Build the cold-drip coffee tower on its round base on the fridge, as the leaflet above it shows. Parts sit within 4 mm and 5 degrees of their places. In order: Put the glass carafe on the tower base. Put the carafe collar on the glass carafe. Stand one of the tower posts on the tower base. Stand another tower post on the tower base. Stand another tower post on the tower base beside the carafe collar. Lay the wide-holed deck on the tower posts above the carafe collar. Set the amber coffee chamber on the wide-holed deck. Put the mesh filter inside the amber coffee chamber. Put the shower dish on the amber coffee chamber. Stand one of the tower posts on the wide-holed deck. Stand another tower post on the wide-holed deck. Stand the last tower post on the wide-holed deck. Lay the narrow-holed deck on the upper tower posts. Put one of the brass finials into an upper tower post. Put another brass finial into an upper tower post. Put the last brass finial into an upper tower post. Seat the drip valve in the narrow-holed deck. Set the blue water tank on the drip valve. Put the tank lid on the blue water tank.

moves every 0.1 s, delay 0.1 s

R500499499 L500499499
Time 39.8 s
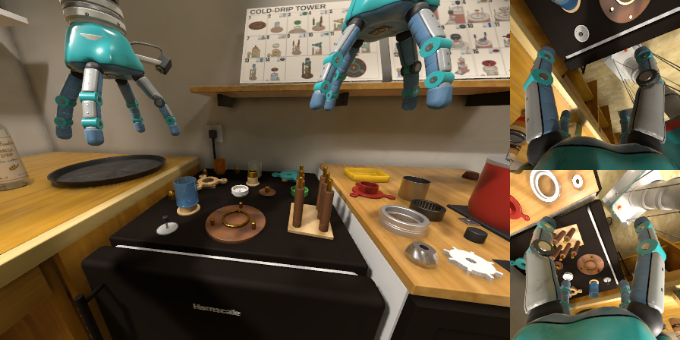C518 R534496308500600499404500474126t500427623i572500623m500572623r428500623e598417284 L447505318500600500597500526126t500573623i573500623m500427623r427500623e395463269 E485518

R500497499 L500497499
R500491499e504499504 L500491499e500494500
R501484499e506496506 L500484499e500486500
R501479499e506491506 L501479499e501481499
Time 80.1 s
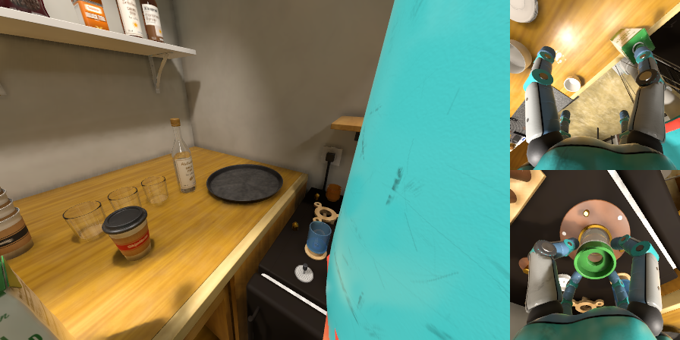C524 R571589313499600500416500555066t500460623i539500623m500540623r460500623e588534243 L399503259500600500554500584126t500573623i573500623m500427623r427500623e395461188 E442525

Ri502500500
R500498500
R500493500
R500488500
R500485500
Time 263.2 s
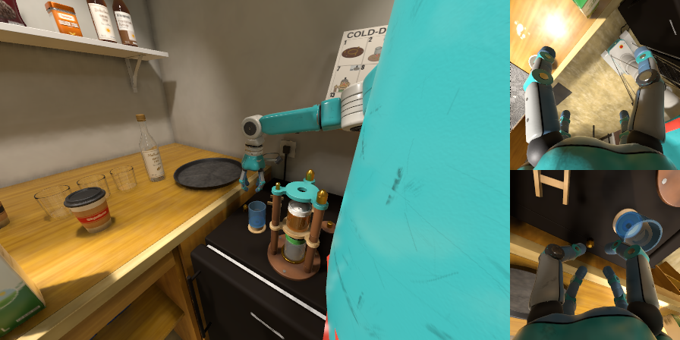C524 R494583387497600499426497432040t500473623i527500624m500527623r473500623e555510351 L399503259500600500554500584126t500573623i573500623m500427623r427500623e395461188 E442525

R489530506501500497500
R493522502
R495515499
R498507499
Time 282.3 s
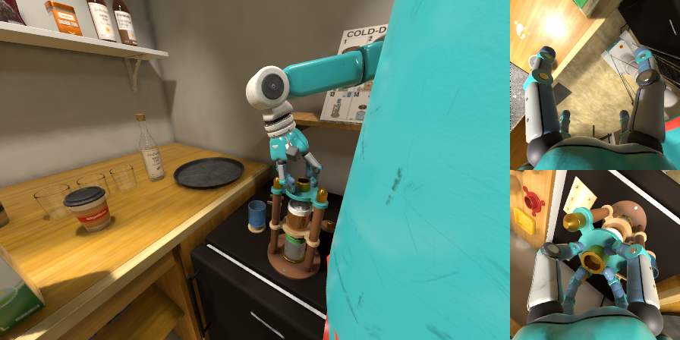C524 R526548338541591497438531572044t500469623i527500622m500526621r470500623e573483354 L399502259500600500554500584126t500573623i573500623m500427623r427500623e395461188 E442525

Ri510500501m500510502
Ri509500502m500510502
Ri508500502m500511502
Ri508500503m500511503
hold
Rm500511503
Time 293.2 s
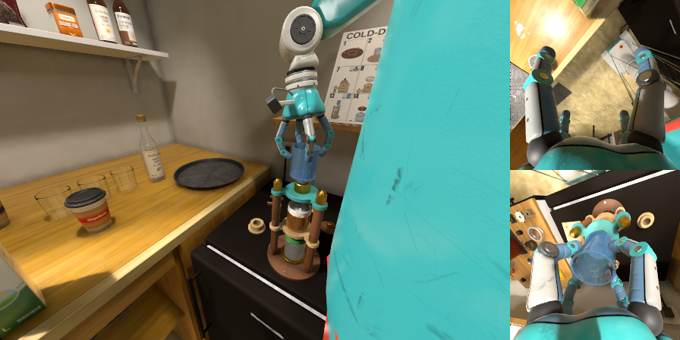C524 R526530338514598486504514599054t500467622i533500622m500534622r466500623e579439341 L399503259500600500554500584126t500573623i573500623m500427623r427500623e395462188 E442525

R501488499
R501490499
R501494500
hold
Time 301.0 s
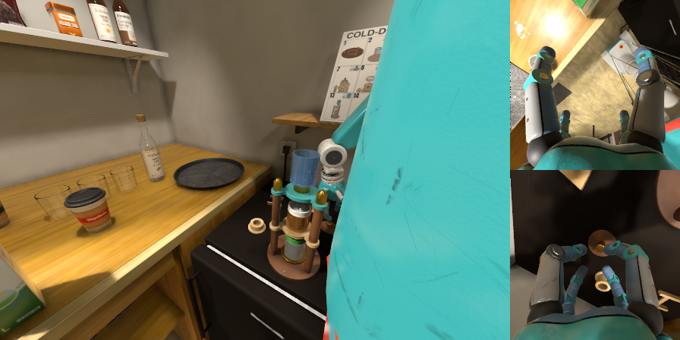C524 R563592363521598499433515573037t500475623i525500623m500525623r475500623e587478348 L399503259500600500554500584126t500573623i573500623m500427623r427500623e395462188 E442525

hold
hold
hold
hold
R499505499
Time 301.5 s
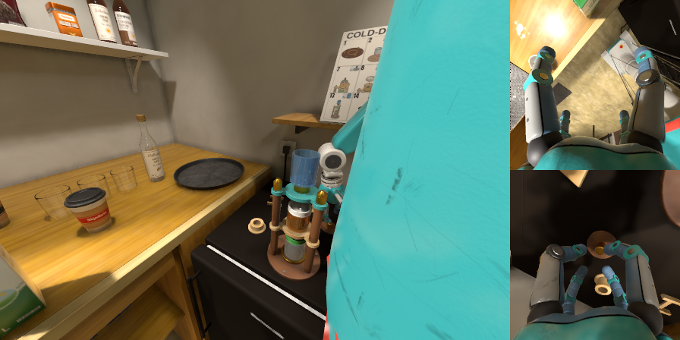C524 R564595364521598499433515573037t500475623i525500623m500525623r475500623e587480348 L399503259500600500554500584126t500573623i573500623m500427623r427500623e395462188 E442525

R498511499
R499513499
R499513499
R500512499
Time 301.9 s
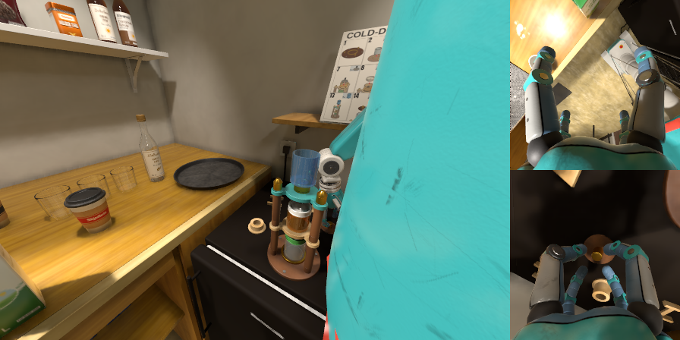C524 R563600364521598499434515573037t500475623i525500623m500525623r475500623e587485347 L399503259500600500554500584126t500573623i573500623m500427623r427500623e395462188 E442525

R501510499
R501506500
R500501500
hold
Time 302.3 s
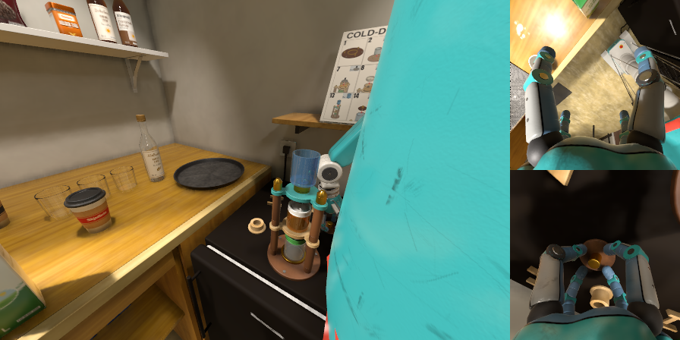C524 R563604363521598499433515573037t500475623i525500623m500525623r475500623e586490347 L399503259500600500554500584126t500573623i573500623m500427623r427500623e395462188 E442525

hold
Rt500504500i497500500m500497500r503500500
Rt500505500i496500500m500496500r504500500
Rt500505500i496500500m500496500
Rt500505500i496500500m500496500r504500500
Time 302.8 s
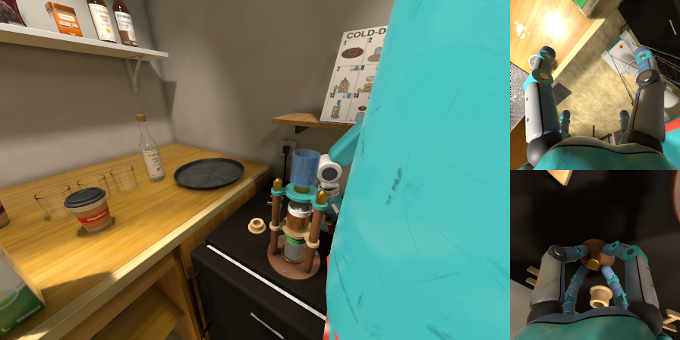C524 R563603363521598499433515573032t500478623i524500623m500523623r476500623e586490347 L399503259500600500554500584126t500573623i573500623m500427623r427500623e395462188 E442525

Rt500505500i496500500m500496500r504500500
Rt500505500i496500500m500496500r504500500
Rt500505500i495500500m500495500r504500500
Rt500505500i495500500m500495500r504500500
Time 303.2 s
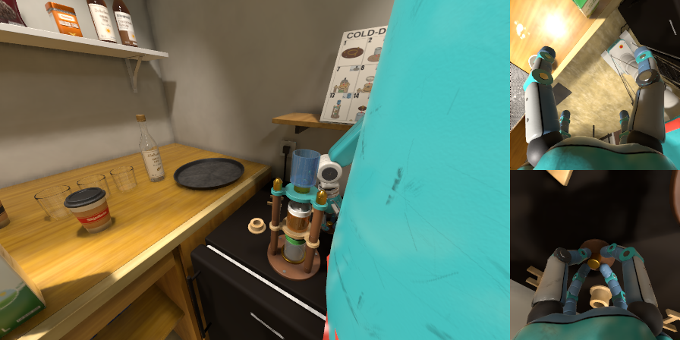C524 R563603363521598499433515573022t500484623i519500623m500519623r481500623e586490347 L399503259500600500554500584126t500573623i573500623m500427623r427500623e395462188 E442525

Rt500505500i495500500m500495500r504500500
Ri495500500m500497500r505500500
Rt500500499i495500500m500500499r499500500
Ri495500500m500500499r499500500
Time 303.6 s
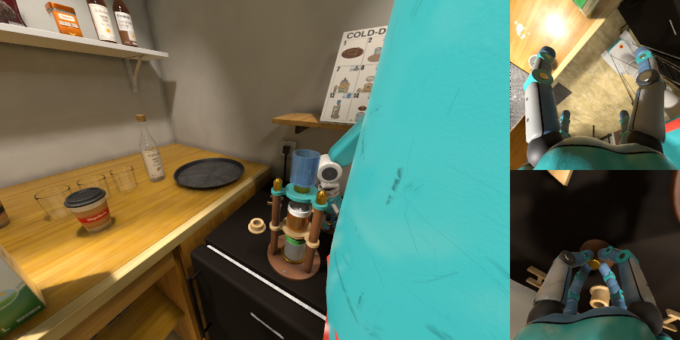C524 R563603363521598499434515573015t500488624i514500623m500516624r484500624e586489347 L399503259500600500554500584126t500573623i573500623m500427623r427500623e395462188 E442525

Rt500503499i499500499m500497499r503500499
Rt500507498i495500497m500492497r509500497
Rt500508497i493500496m500490496r512500495
hold
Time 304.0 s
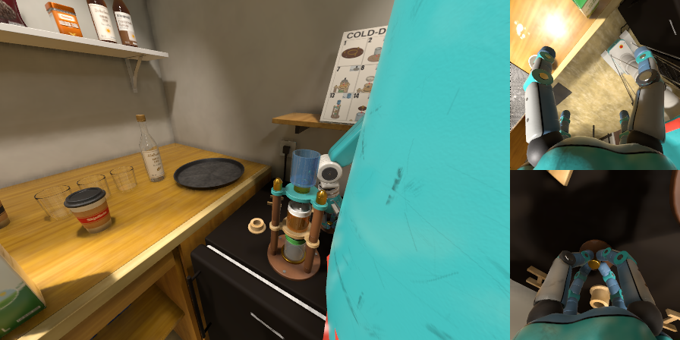C524 R563603363521598499433515573013t500489624i511500623m500515623r484500624e586489347 L399503259500600500554500584126t500573623i573500623m500427623r427500623e395462188 E442525

Ri493500496m500490496
Rr511500495
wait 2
R500492502t500507496i493500496m499489495r512500494
R499486505m499489495
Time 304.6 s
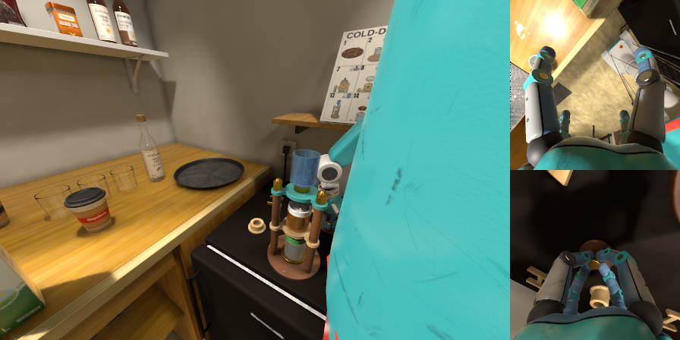C524 R563603363521598499434515573013t500489623i511500622m500515623r484500623e586489347 L399503259500600500554500584126t500573623i573500623m500427623r427500623e395462188 E442525

R494485513500501500500i492500496m499489495
R487487521500502500500m499489494r512500494
R478488530500504500500m499488494
R470489534500507501500t500508496m499488494r513500494
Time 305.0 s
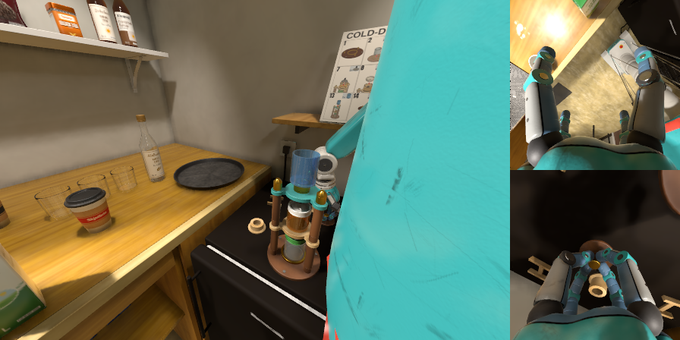C524 R559597371521598499435515575013t500489623i511500622m500515623r485500623e584488349 L399503259500600500554500584126t500573623i573500623m500427623r427500623e395462188 E442525

R464490530500507501500m499488495
R461489524500506500500i491500496m499488495
R461482515500507500500m499488494
R462473507501508500500m498487493r514500493
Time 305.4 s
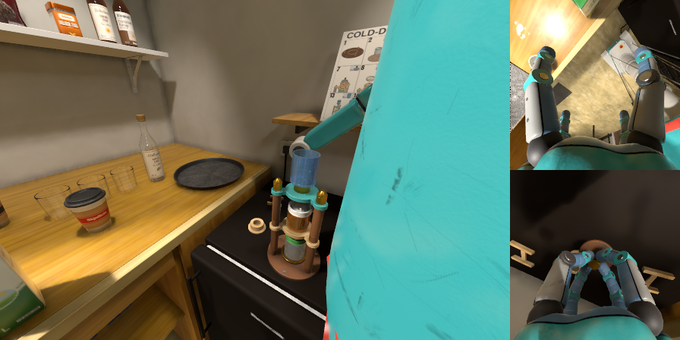C524 R545594382520598497442515580012t500489623i511500622m500515623r485500623e577493351 L399503259500600500554500584126t500573623i573500623m500427623r427500623e395462188 E442525

R468464498501509500500i491500495m498487493
R477456491500510501500m498487494
R485452486500510501500m498488494
R491451483500510500500m498488494
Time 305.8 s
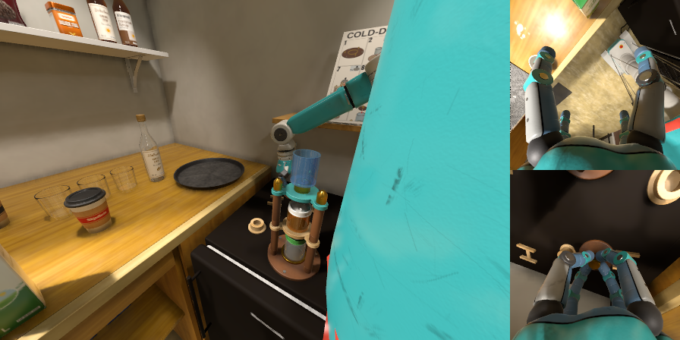C524 R530576382518598494455514588012t500489623i511500622m500515623r485500623e574485354 L399503259500600500554500584126t500573623i573500623m500427623r427500623e395462188 E442525

R495450481500511500500m498487494
R497450480500511500500m498487493
R498451479499510500500m498487494
R499452478499509500500m498487494
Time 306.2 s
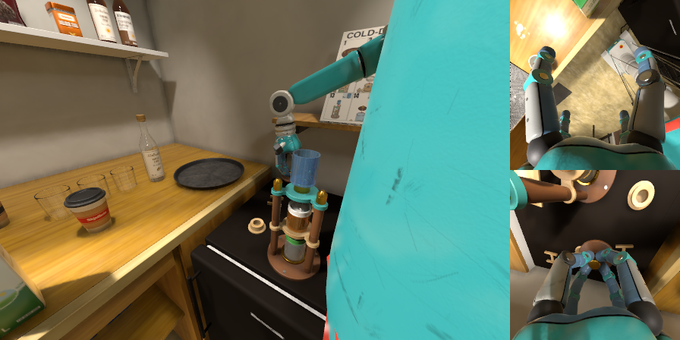C524 R527558374518598492468513594012t500489623i511500622m500515623r485500623e577473353 L399503259500600500554500584126t500573623i573500623m500427623r427500623e395462188 E442525

R499452478499510500500m498487494
R499452476499510500500m498487493
R499453473500510500500m498487493
R499456471500511500500m498487493
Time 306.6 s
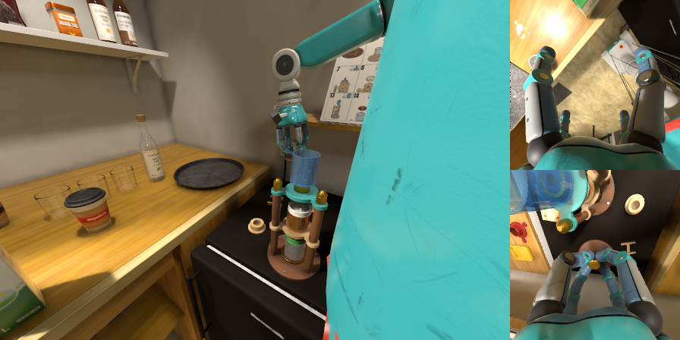C524 R526534363516598489484514598012t500489623i511500622m500515623r485500623e581451346 L399503259500600500554500584126t500573623i573500623m500427623r427500623e395462188 E442525

R500464468499511500500t499508496i492500496m498487494
R501474466499510500500t499508496m498487494
R501485465499509500500t499508496m497487494
R501494466499507500500t499508496m497487493
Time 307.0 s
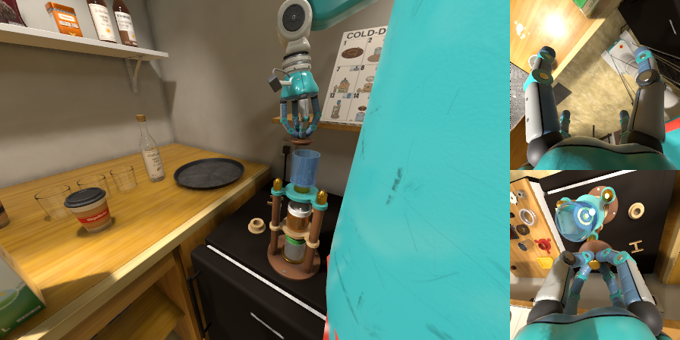C524 R526521351515598487498514599012t500489623i511500622m500515623r485500623e582440340 L399503259500600500554500584126t500573623i573500623m500427623r427500623e395462188 E442525

R502499472t499508496m497487493
R501501480t499508496m497487493
R501500489t499508496m497487494
Rt499508496m497487494
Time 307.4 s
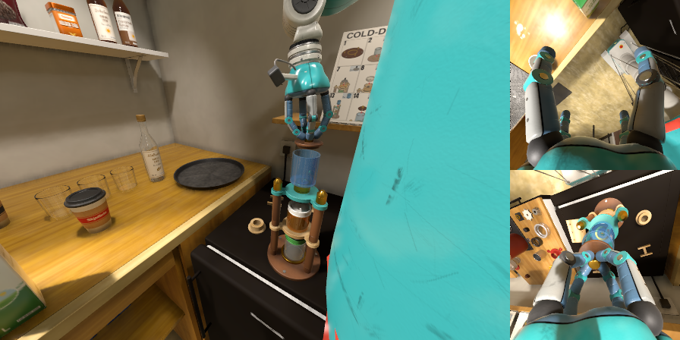C524 R526520338514598485505514599012t500489623i511500622m500515623r485500623e583435337 L399503259500600500554500584126t500573623i573500623m500427623r427500623e395462188 E442525

Rt499508496m497487494
Rt499508496m497487493
R500500500t499508496m497487493
R500502500t499508496m497487493
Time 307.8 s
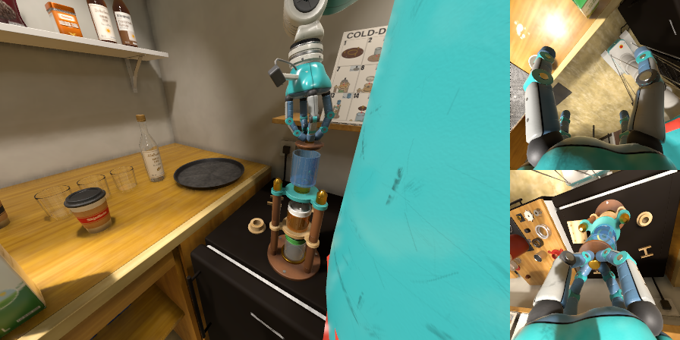C524 R526520338514598485504515599012t500489623i511500622m500515623r485500623e583435336 L399503259500600500554500584126t500573623i573500623m500427623r427500623e395462188 E442525

R499504501500500501500t499508496m497487494
R499505500t499508496m497487494
R500505500m497487494
R501505500t499508496i493500496m497487493
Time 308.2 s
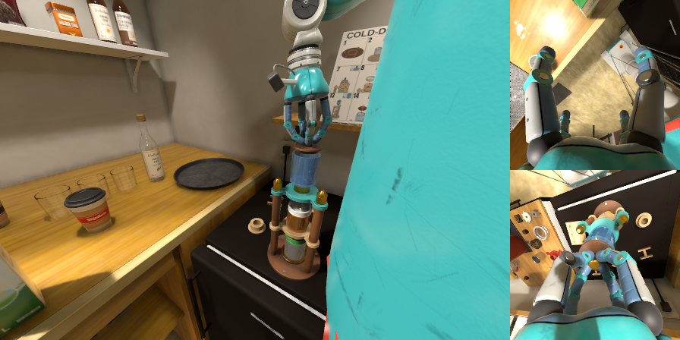C524 R526523338513598485504515599012t500489623i511500622m500515623r485500623e583436338 L399503259500600500554500584126t500573623i573500623m500427623r427500623e395462188 E442525

R501504499t499508496m497487493
R501504499t499508496m497487493
R501504499t499508497m497487494
R501502499t499508497m497487494
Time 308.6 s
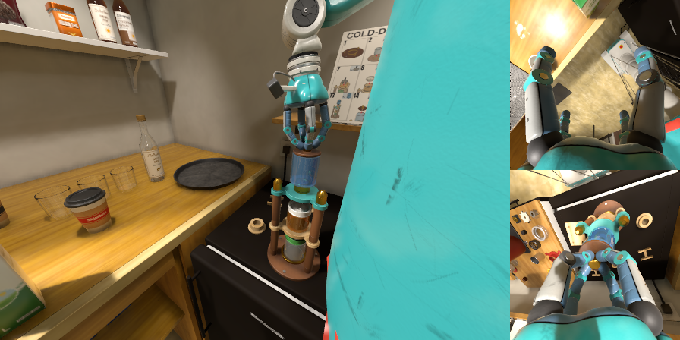C524 R526525338513598485504515599012t500489623i511500622m500515623r485500623e582438339 L399503259500600500554500584126t500573623i573500623m500427623r427500623e395462188 E442525

Rt499508496m497487494
Rt499508496m497487494
Rt499508496i493501497m497487494
Rt499506497i495500498m497490496r511500495
Rt500502499i498500499m499497498r504500498
Rt500499500i501500500m500501500r499500500
Rt500498500i502500500m500502500r498500500
Rt500497500i503500500m500503500r497500500
R501500500t500496500i504500500m500504500r496500500
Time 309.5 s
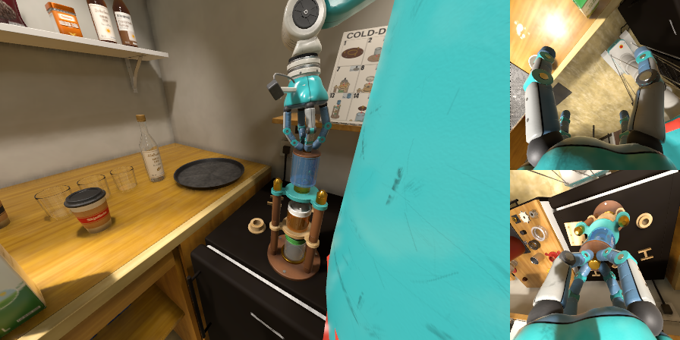C524 R526525338513598485504515599016t500488624i512500623m500517623r483500624e582438339 L399503259500600500554500584126t500573623i573500623m500427623r427500623e395462188 E442525

Rt500492500i507500500m500507500r494500500
Rm500507500r497500499
Ri505500501m500507501r499500500
Rm500506501r501500500
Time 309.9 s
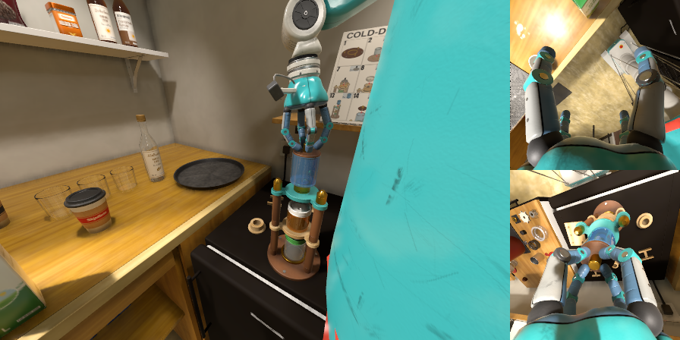C524 R526526338513598485504515599028t500480624i519500623m500521622r478500623e582438339 L399503259500600500554500584126t500573623i573500623m500427623r427500623e395462188 E442525

Rt500500499
Ri502500500m500505501
hold
hold
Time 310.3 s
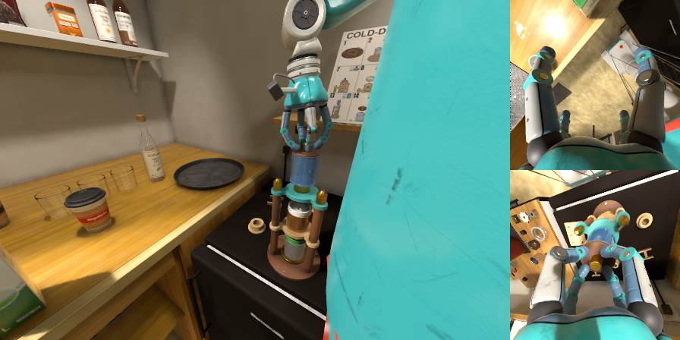C524 R526526338513598485504515599032t500479623i520500623m500524623r479500623e582438339 L399503259500600500554500584126t500573623i573500623m500427623r427500623e395462188 E442525

Rm500503501
R501498499t500494500i506500500m500508501r495500500
R501492499t500486500i514500500m500518500r486500500
R500485500t500480500i520500500m500527499r480500500
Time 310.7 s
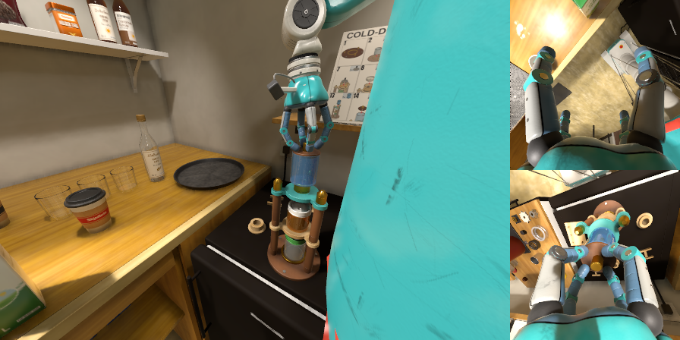C524 R526525338513598485504515599039t500476623i523500623m500528623r477500623e582438339 L399503259500600500554500584126t500573623i573500623m500427623r427500623e395462188 E442525

R496483500m500515499
R491485499500500501500i510500500m500503500
R482489500502500502500m500496500
R472492501504500503500
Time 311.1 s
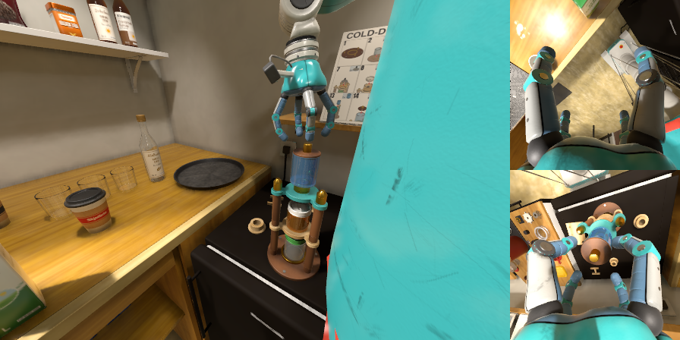C524 R523519338512598485504514599073t500459623i540500623m500545623r460500623e583436338 L399503259500600500554500584126t500573623i573500623m500427623r427500623e395462188 E442525

R463493501504500504500
R456493501505500505500e474570538
R454494501506501505500m500499500e463562532
R455494500506500504500e456543523
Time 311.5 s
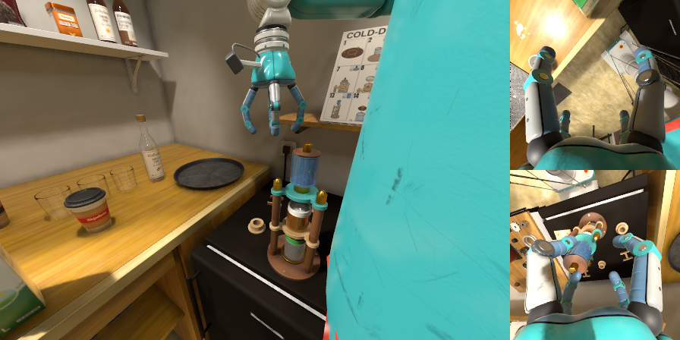C524 R505516338506600492503507600071t500458623i541500623m500543623r459500623e576459351 L399503259500600500554500584126t500573623i573500623m500427623r427500623e395462188 E442525

R461494500505500504500e459528514
R468495500504500504500e466520509
R478496500
R485497500501500501500
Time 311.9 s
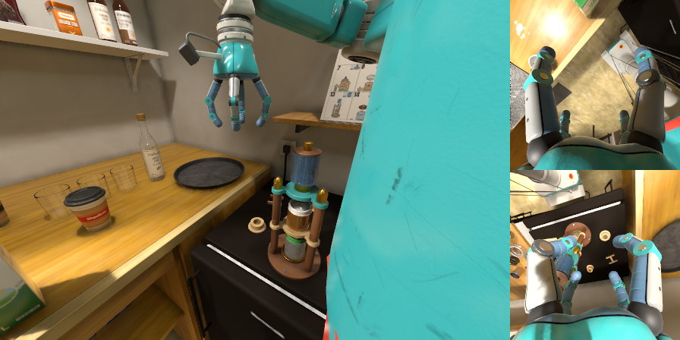C524 R489514339501600499504501600070t500458623i541500623m500542623r459500623e559474359 L399502259500600501554499584126t500573623i573500623m500427623r427500623e395462188 E442525

R492498499
hold
hold
hold
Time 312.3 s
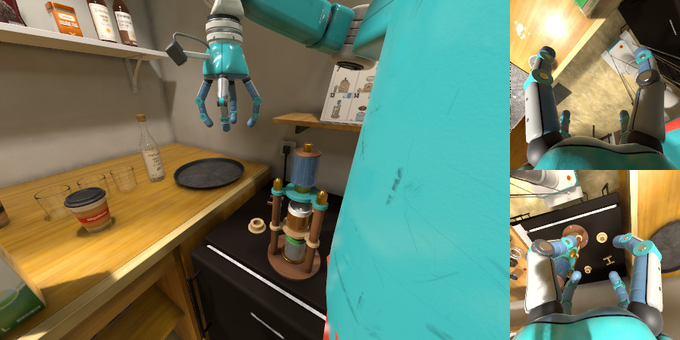C524 R486514339500600500504500600070t500458623i541500623m500542623r459500623e554476359 L399503259500600500554500584126t500573623i573500623m500427623r427500623e395462188 E442525

hold
R501499499
hold
hold
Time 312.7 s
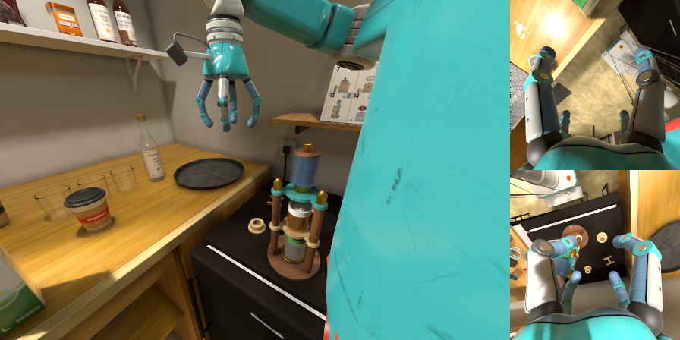C524 R486514339500600500504500600070t500458623i541500623m500542623r459500623e554476359 L399503259500600500554500584126t500573623i573500623m500427623r427500623e395462188 E442525

hold
hold
hold
hold
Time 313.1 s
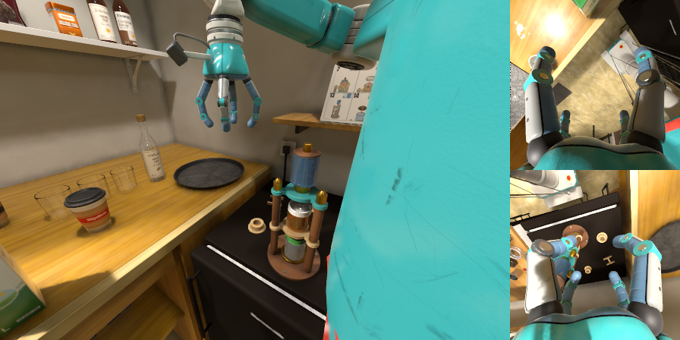C524 R486514339500600500504500600070t500458623i541500623m500542623r459500623e554476359 L399503259500600500554500584126t500573623i573500623m500427623r427500623e395462188 E442525

done
